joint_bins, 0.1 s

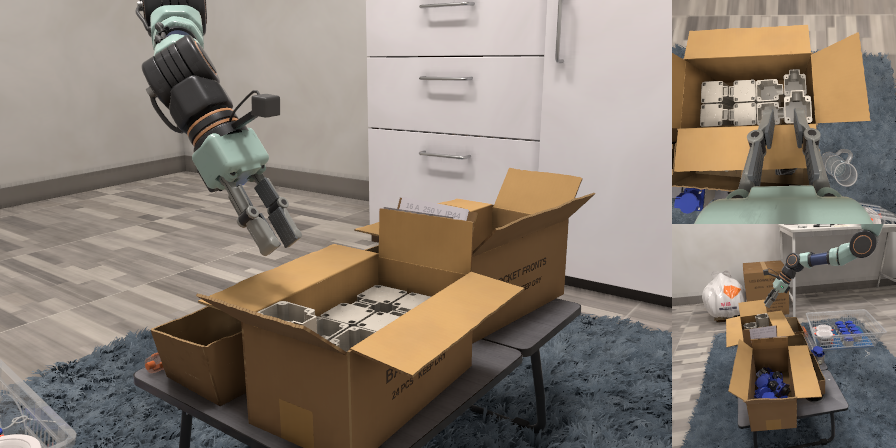R joints 37 3 76 30 -52 127, 423 -199 476, 62 3 -79, 5 -100 0, 25. Torso joints 63. Base. Camera 964 -716 696, -63 73 -27, 76 65 -3

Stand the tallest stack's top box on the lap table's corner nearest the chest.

127 132 117 130 135 125 69 128 128 128 128
